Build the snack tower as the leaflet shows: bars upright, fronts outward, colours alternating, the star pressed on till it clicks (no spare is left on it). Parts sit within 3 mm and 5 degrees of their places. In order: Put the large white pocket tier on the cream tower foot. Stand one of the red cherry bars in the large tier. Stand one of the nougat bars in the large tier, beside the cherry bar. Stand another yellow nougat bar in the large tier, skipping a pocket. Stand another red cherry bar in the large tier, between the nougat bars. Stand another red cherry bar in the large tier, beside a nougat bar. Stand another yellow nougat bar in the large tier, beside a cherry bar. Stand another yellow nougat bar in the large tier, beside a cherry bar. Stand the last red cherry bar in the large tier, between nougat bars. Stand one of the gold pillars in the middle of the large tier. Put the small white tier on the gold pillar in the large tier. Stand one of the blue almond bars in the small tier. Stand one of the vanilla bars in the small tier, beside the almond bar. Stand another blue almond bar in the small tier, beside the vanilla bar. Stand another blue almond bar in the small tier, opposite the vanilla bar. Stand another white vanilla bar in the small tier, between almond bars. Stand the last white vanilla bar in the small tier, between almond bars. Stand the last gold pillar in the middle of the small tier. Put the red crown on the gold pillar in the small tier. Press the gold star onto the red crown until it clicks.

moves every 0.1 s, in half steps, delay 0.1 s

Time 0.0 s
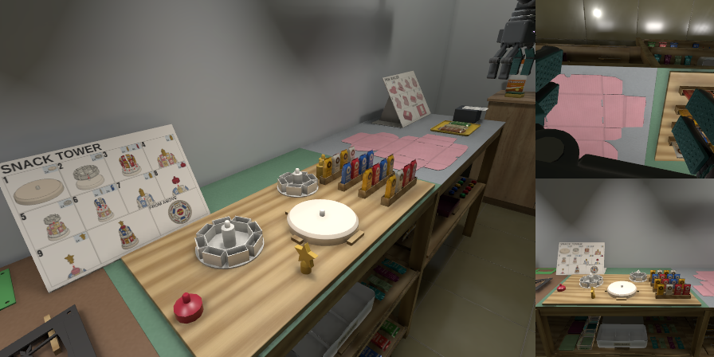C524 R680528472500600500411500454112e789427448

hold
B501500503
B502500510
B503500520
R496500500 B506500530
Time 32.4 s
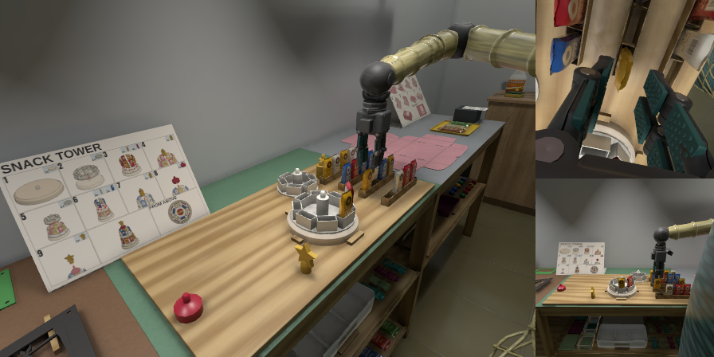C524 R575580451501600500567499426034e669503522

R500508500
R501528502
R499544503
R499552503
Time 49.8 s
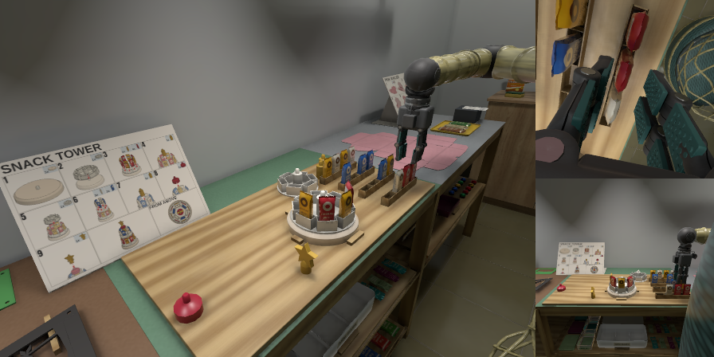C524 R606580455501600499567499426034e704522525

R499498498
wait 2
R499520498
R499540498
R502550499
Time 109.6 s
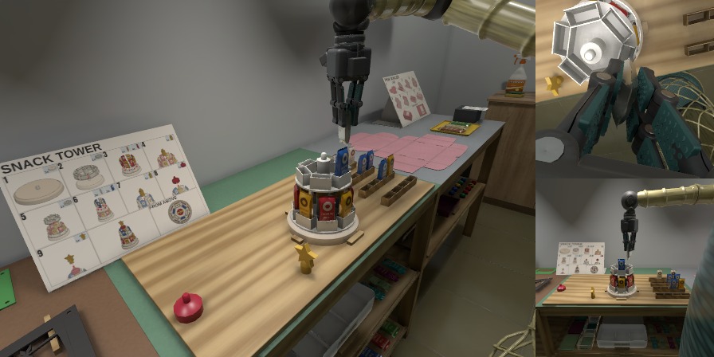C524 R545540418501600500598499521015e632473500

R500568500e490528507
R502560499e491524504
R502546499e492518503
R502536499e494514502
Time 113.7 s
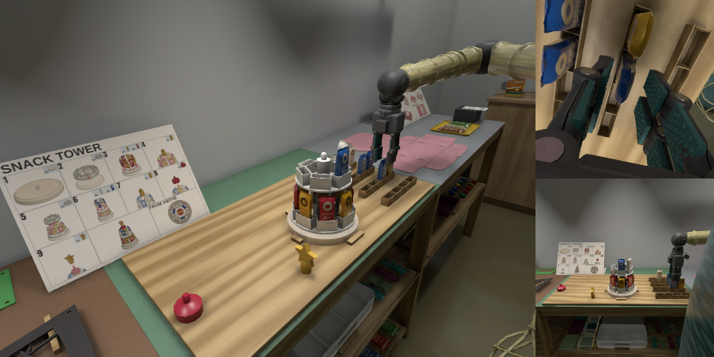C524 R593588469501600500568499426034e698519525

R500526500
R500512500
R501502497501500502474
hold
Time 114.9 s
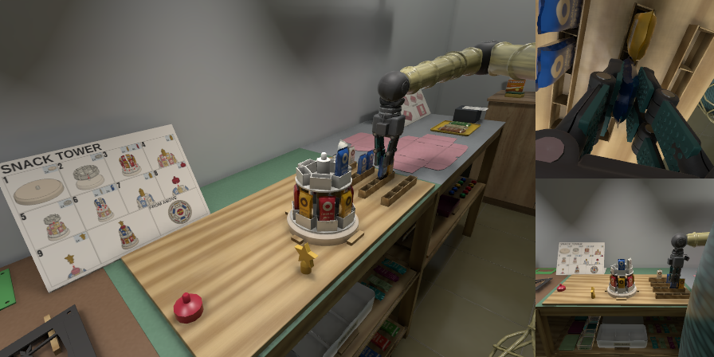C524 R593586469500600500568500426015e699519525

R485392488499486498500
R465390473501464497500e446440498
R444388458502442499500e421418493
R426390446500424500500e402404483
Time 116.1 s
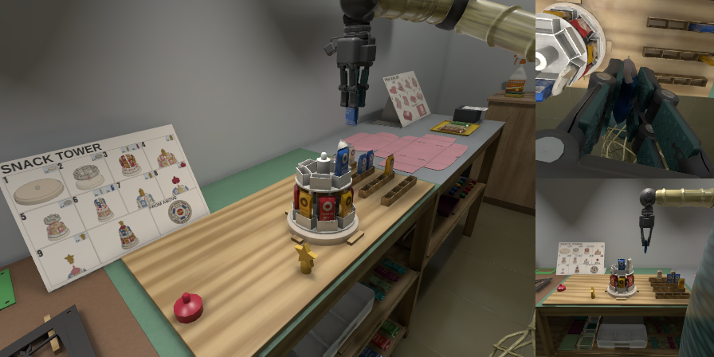C524 R554533440501600500582499558015e649480511

R426504446499422503500e421496461
R446514462498442501500e442502471
R467520476498466501500e466506484
R486516490499484503500e485508496
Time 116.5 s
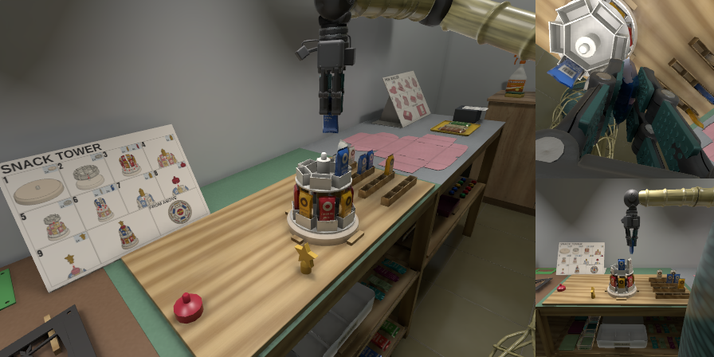C524 R538535429502600500538499593015e632477502

hold
hold
R502498499500500500500
R500502500
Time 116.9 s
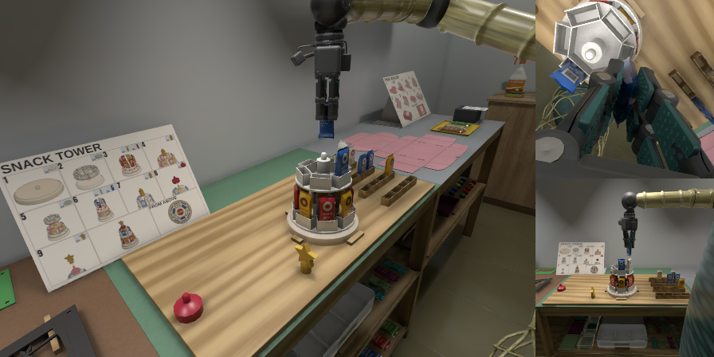C524 R536537428500600500531500595015e630478502

R500522500
R503546501
R503562501
R500568500e492528506
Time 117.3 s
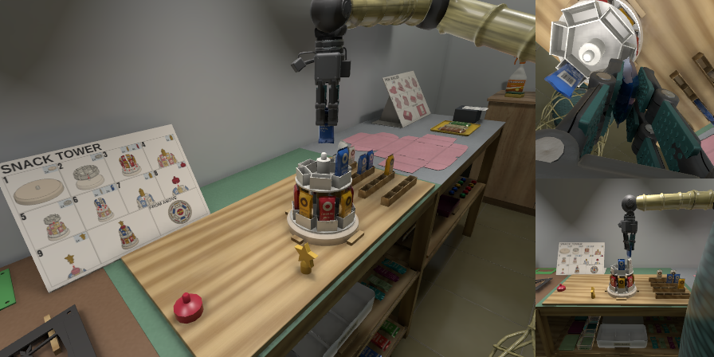C524 R536542428501600500531500595015e630480502

R499560498e492528506
R502548499
R502534499
R502526499
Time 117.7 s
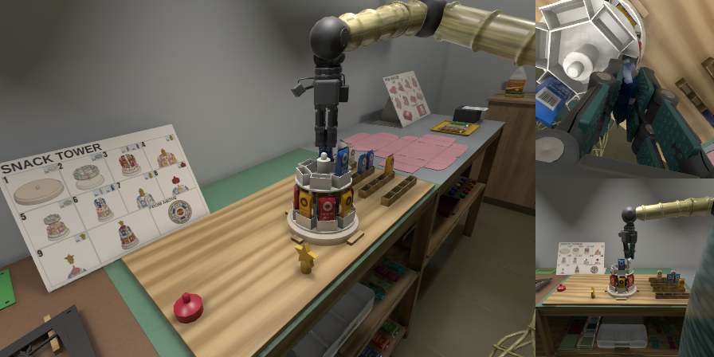C524 R536555428501600500531500595015e628485503

R500514500
hold
hold
hold
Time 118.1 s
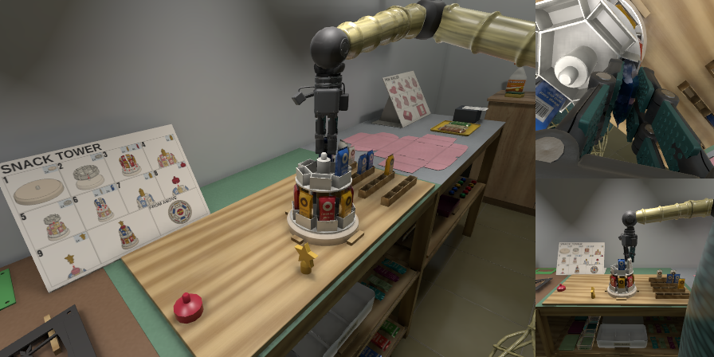C524 R536559428501600500531500595015e628486503

R501500497500500500511
hold
hold
hold
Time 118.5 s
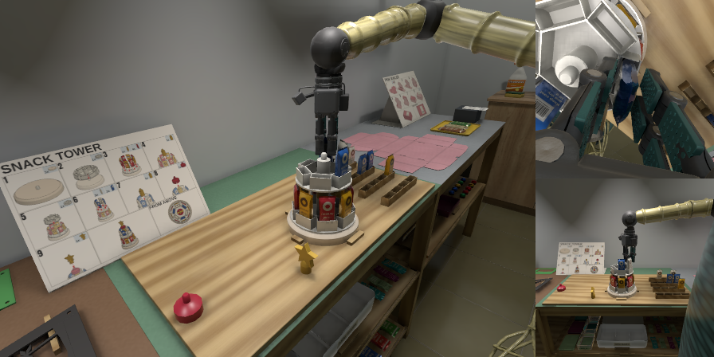C524 R537559428501600500531500595026e628486503

R500496500
R500480500
R500462500
R503442501500502500500e509484499
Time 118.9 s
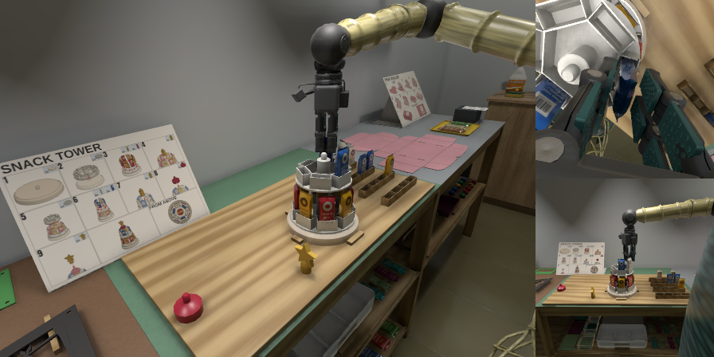C524 R536556428501600500531500595026e628485503

R506432506502508499508e513482501
R521450524502528499500
R537476545500552500500
R553492566500572500500e573508538
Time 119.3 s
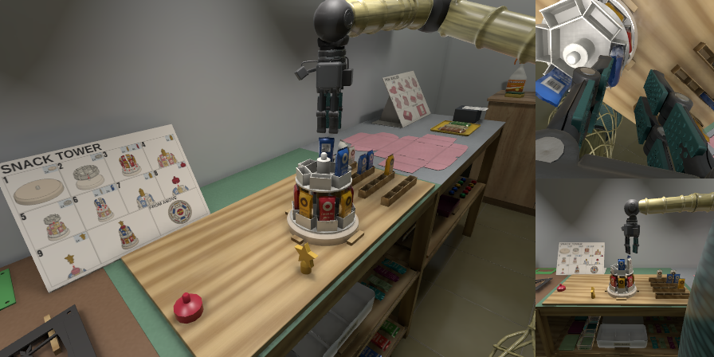C524 R540545432501600500545500589034e633482504

R562500579500584500500e588520545
R566514581500588500500e589530544
R566532581502590499500e591538543
R567556583502592499500e591550540
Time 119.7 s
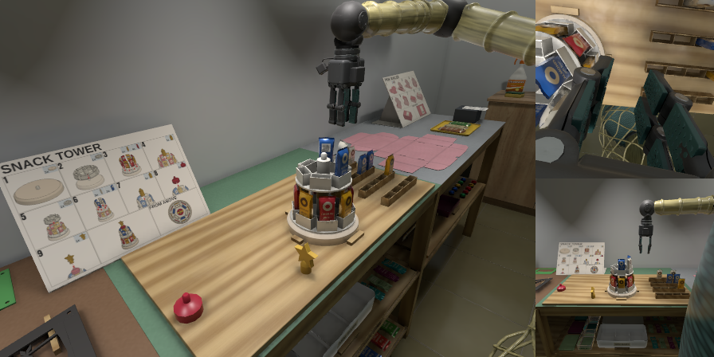C524 R553546449500600500590500544034e651486514

R566572581502590499500e592558537
R567580583502590499500e591566533
R566580581500590500500
R564578578500586500500
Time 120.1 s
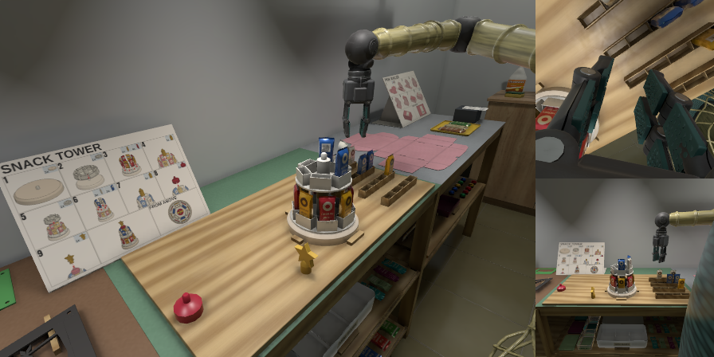C524 R568563468500600500597500475034e672499522

R559576571502580499500
R544562552502560499500
R528544532502538499500
R512522514502520499500
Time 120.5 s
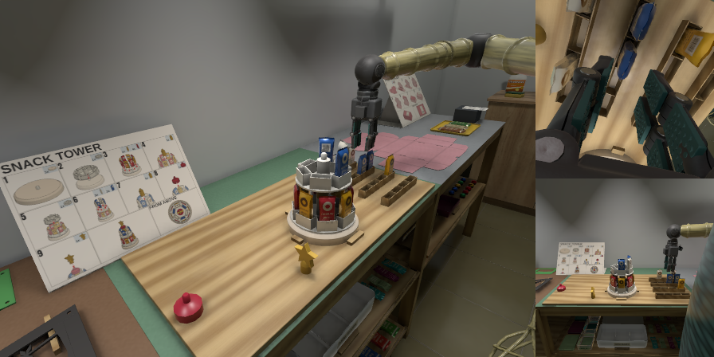C524 R580578482500600500571499430034e690512525

hold
R501498497
hold
R500502500
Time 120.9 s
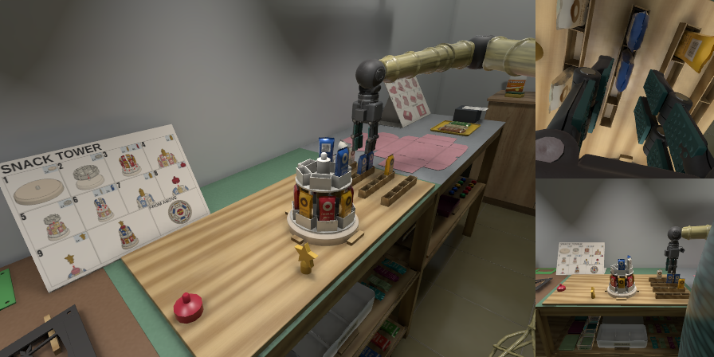C524 R581580483501600500567500426034e692514525

R499518498
R499538498
R500548500
R500550500
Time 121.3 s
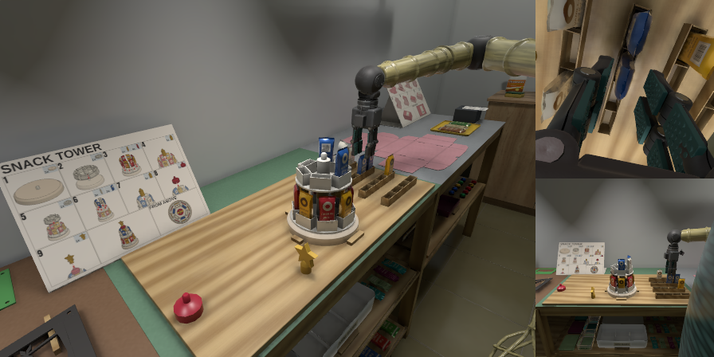C524 R581586483501600500567500426034e691514525

R501540497
R501526497
R501512497
R502504499498500501474
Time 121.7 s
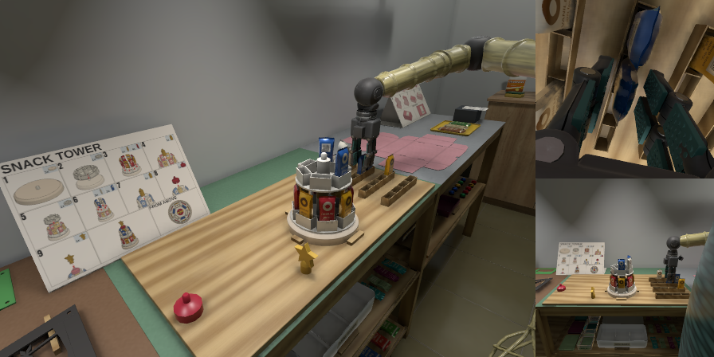C524 R581594483501600500567500426034e690515525

hold
R500498500
hold
R499496498
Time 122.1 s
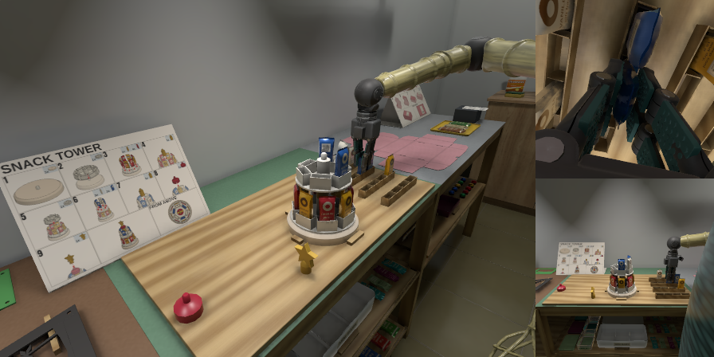C524 R581594483501600499567499426015e691515525

R499482498
R499460498
R502428499
R501404497
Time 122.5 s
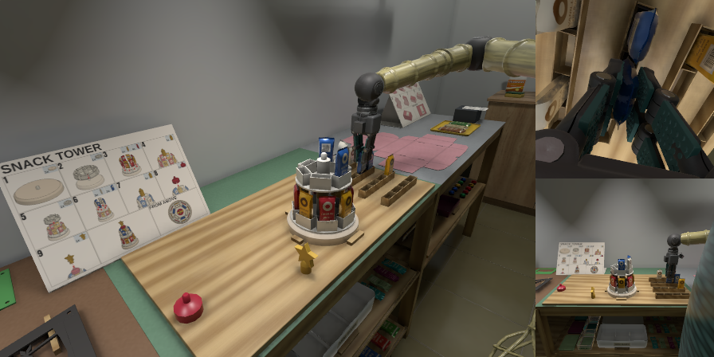C524 R581588483500600499567499426015e691515525

R494390492502506499500
R486388483502514499500e476472497
R464386459501532497500e449452495
R445388435499552498500e419424486
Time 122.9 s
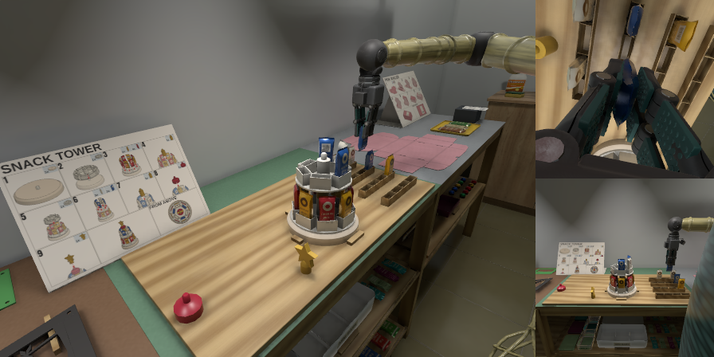C524 R578564480500600500561500421015e691511525

R428386416500568500500e401404477
R421388406500578500500
R420406402500580500500
R421428403500580500500
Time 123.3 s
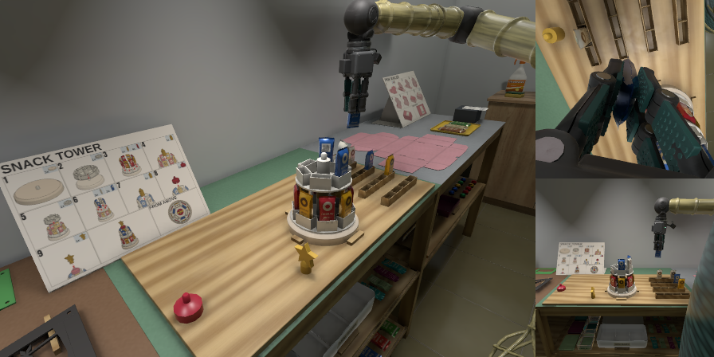C524 R562539462501600500512500401015e670491520

R422460408498578501500e404426446
R421486410499578503500e406442445
R420500409499580503500e404446439
R418502406499580503500e407448432
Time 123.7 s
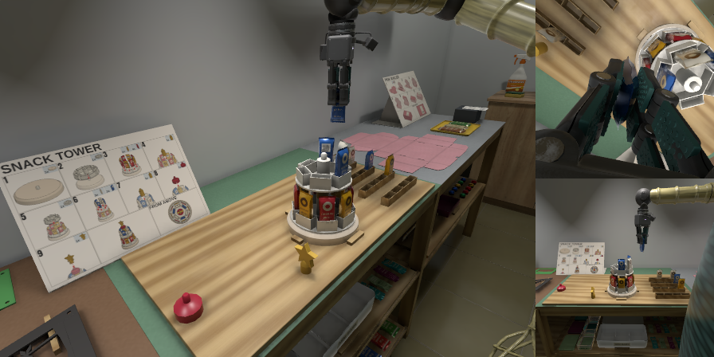C524 R545531442501600501453501412015e648473508

R421504406499580503500e408454427
R423510409499578503500e413460423
R429532418499572503500e419474429
R439556430499560503500e427492440
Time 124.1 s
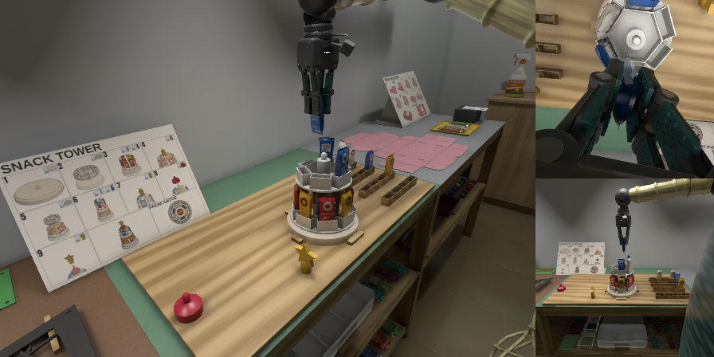C524 R527533421501600501411501454015e627462491

R461558456498540501500
R482546481498520501500
R495524496
R500506500499502503500
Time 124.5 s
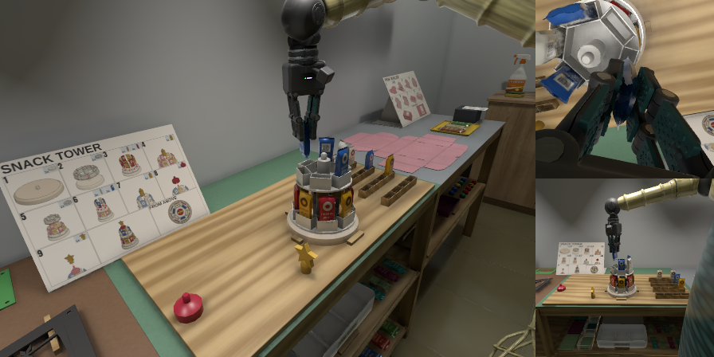C524 R520544413502600500402502479015e615461481

hold
hold
R500516500
R499532498
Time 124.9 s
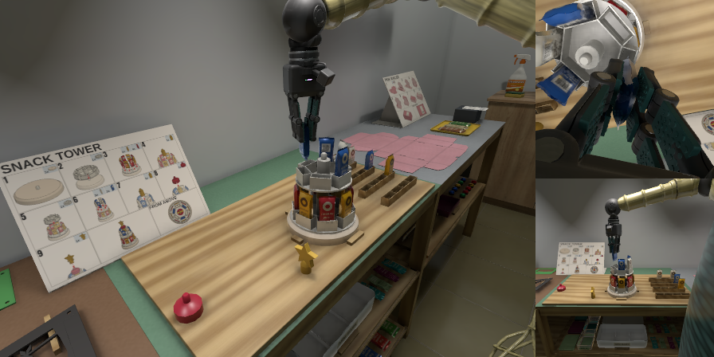C524 R520544412500600500402500479015e615461481

R499540498e491520504
R500538500e492520506
R500538500e493516504
R500532500e492514503
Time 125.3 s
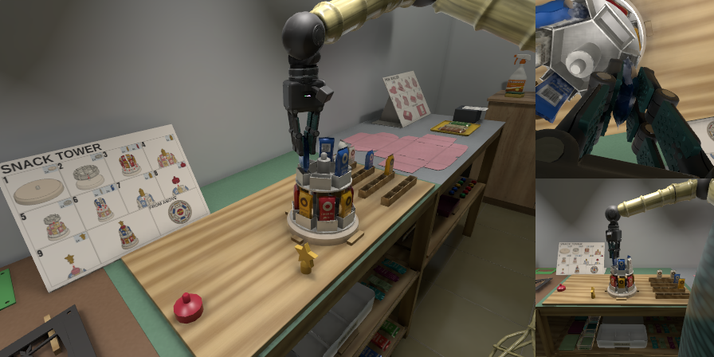C524 R520553413501600500402501479015e613465481

R502528499
R502520499
hold
R499500498
